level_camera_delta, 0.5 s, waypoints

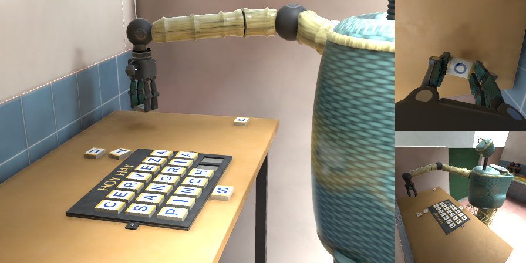R -185 440 1650, -1 100 1, -74 -1 67, 54. Base. Camera 508, -1 31 95, 100 3 0

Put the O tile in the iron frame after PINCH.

R578503336499479499494 B500500500
